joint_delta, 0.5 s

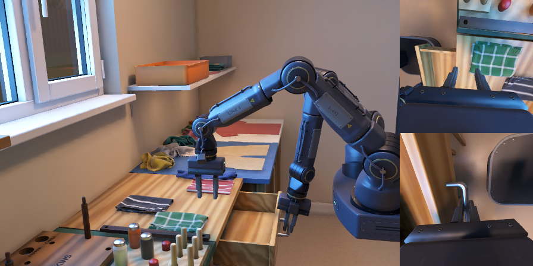R joints -57 73 -23 119 2 -3 -46, 331 6 677, 20 0 -98, -98 -1 -20, 12. L joints -14 47 -21 73 -6 61 -88, 577 216 876, 0 0 -100, 100 0 0, 40. Torso joints 466. Base. Camera 289 1355 1353, 25 -94 -23, -97 -25 -4

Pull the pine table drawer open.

R514495523509499509503488 B500500500
